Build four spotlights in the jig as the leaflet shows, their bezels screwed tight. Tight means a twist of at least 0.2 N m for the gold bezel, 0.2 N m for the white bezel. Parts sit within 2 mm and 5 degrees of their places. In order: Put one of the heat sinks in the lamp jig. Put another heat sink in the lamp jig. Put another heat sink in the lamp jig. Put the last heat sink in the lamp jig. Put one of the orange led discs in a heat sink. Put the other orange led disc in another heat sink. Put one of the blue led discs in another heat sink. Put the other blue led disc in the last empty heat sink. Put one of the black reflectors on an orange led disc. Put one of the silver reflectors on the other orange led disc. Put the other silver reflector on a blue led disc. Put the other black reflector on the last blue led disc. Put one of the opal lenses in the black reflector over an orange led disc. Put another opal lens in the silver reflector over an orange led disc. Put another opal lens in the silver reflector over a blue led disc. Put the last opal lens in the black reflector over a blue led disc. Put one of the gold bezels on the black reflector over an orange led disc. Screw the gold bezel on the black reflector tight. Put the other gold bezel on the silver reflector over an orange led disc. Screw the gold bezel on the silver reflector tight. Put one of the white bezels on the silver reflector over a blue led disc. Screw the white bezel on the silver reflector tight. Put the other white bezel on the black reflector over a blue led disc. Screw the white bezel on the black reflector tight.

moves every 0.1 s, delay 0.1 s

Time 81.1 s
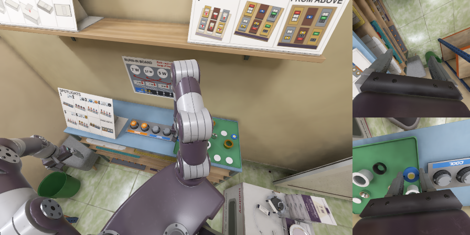C553 R502687347501600499402501518042e502562334 L358676300500600500426500433094e395572265 E458553

R455497525501498501500
R449497529
R447497530500498501500
R450498528
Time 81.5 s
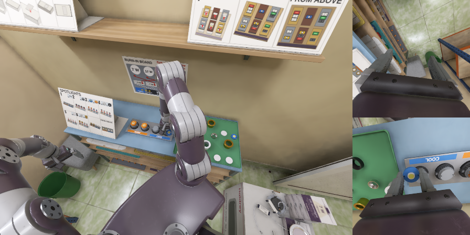C553 R483686358501600500401501516042e490565335 L358676300500600500426500433094e395572265 E458553

R457498523
R466499519501499501500
R475501514501498501500 L501499499
R483502509
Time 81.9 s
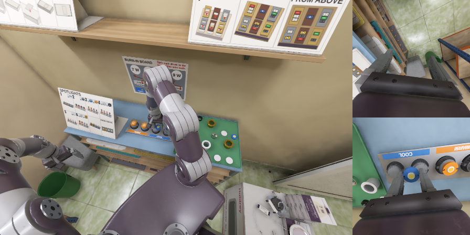C553 R468686367501600500401501515042e484568336 L358676300500600500426500433094e396572265 E458553

R490503505
R495504502500500501500
R498506501
R500507500
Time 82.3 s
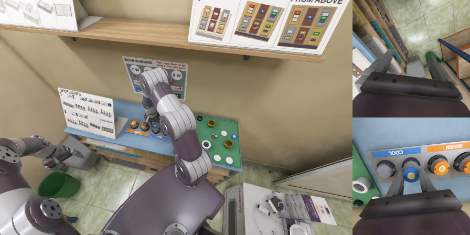C553 R462688370500600500401500513042e481572338 L358676300500600500426500433094e396572265 E458553

R501505499
R501502499
hold
hold
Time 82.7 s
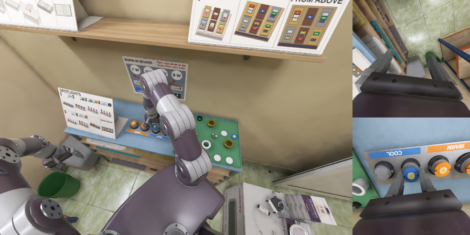C553 R462690370500600500401500513042e481573338 L358676300500600500426500433094e396572265 E458553

hold
R501503500
R502507500
R501508500
R501507499
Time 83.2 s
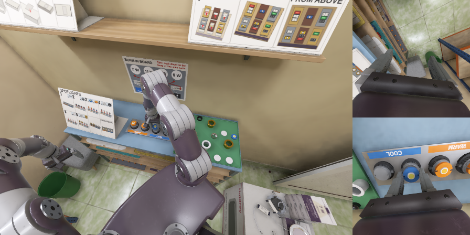C553 R463691370500600500401500513042e481574339 L358676300500600500426500433094e395572265 E458553

R501505499
R501503499
hold
hold
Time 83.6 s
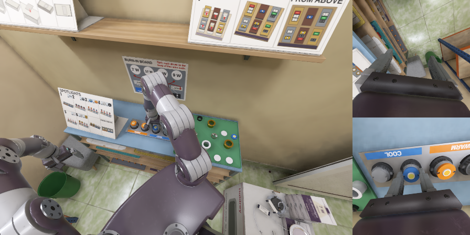C553 R463694370500600500401499513042e480576340 L358676300500600500426500433094e395572265 E458553

R500501499500500500514
R500501499500500500513
hold
hold
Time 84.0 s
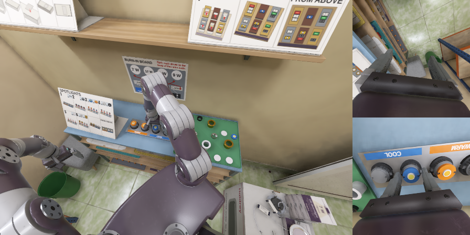C553 R463694370500600500401500513055e480577340 L358676300500600500426500433094e396572265 E458553

R501495499
R501488499
R504484499500501500500
R509486498500504500500
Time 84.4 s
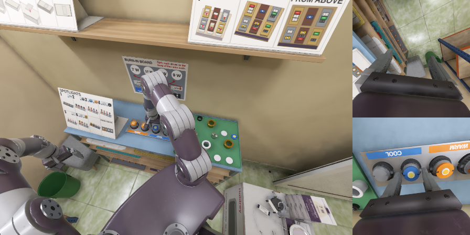C553 R463691370500600500401499514055e481574339 L358676300500600500426500433094e396572265 E458553

R519490498500509500500
R530493497500513499500
R541494496500516499500
R550496495500517500500
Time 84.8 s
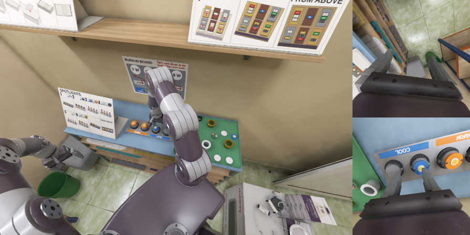C553 R472688369500600500404500527055e486570338 L358676300500600500426500433094e396572265 E458553

R558497493500517500500
R564498493500516499500
R566499493499516499500
R566499493500517499500
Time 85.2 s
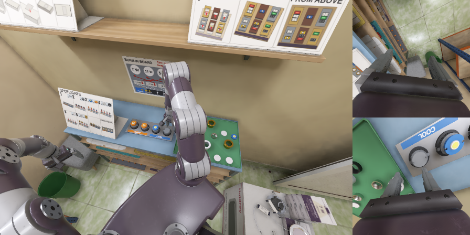C553 R500687367499600500415499552055e504565340 L358676300500600500426500433094e395572265 E458553

R567499492500517499500
R567499493500517499500
R567499493500517499500
R567499493500517499500
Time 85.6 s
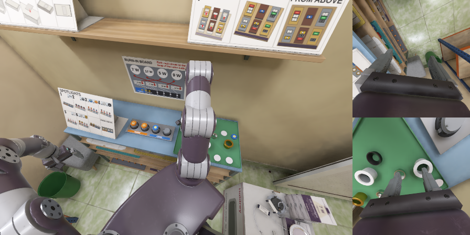C553 R524687364499600500428499569055e519564339 L358676300500600500426500433094e395572265 E458553

R567499493500516499500
R567499493500516498500
R567499493500517498500
R567499493499517499500
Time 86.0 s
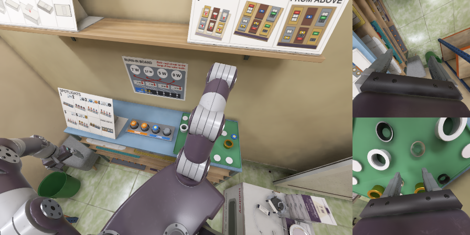C553 R551687361499600500446499584055e537566336 L358676300500600500426500433094e395572265 E458553

R567499493499517499500
R567499493500517498500
R565499493500517498500
R561499493500516499500
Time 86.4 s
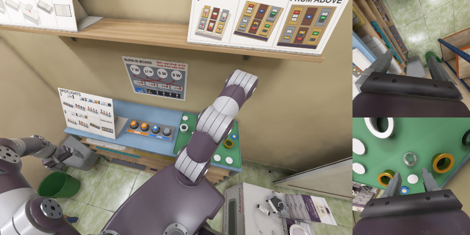C553 R582687358499600500471500596055e557571330 L358676301500600500426500433094e395572265 E458553

R555499494500516499500
R546500495500517499500
R535501496500515498500
R525502497500512498500
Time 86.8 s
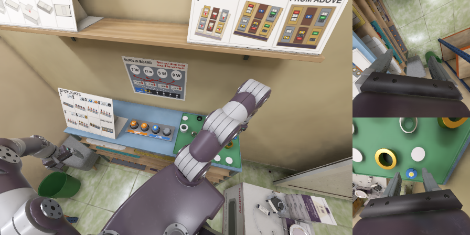C553 R601687356499600500494500600055e566577327 L357676301500600500426500433094e394572265 E458553

R517503498500509499500
R509504499500505500500
R504505499
R501506499500501499500
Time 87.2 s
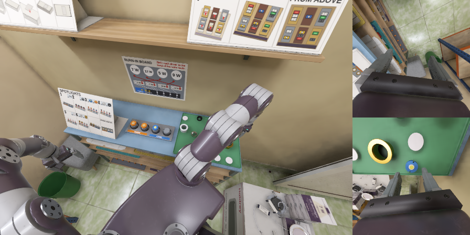C553 R606689355499600499502501600055e569580327 L357676301500600500426500433094e394572265 E458553

R500506499
R500504499
hold
hold
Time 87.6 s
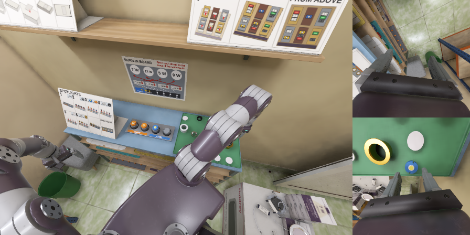C553 R606691355500600499503501600055e569582327 L357676301500600500426500433094e395572265 E458553

hold
hold
R499499499
R499499498
R499499498
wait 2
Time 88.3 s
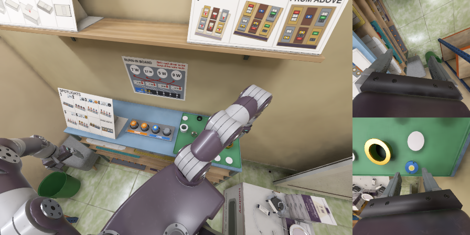C553 R606691355500600499503501600055e569582327 L357676301500600500426500433094e395572265 E458553

R500504499501500500500
R501510499
R501517498
R501520498
R500519499
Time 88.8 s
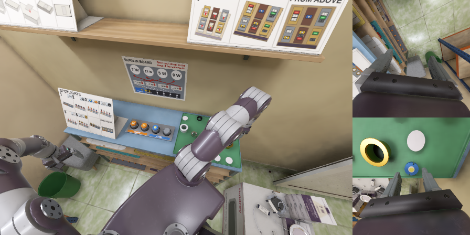C553 R606695355500600500503500600055e571585328 L358676301500600500426500433094e395572265 E458553

R500516499501500500500
R499511499
R499506499500500500481
R500501500
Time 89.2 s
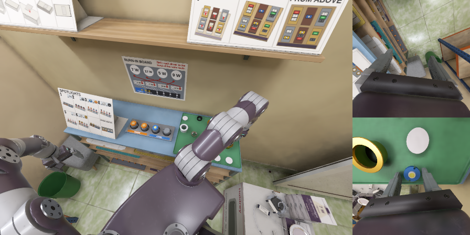C553 R606703355500600500503500600055e572591329 L357676300500600500426500433094e394572265 E458553

hold
hold
R500498499
R500492498
R499485499
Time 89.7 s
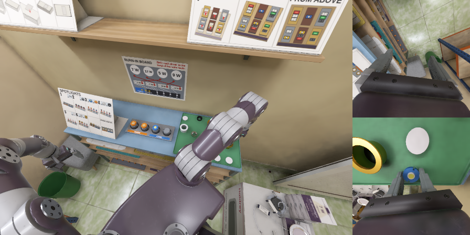C553 R606703355500600500503500600042e572591329 L357676301500600500426500433094e395572265 E458553

R494477499500499500500
R486474499500498500500
R475475500500497500500
R463480501500496501500
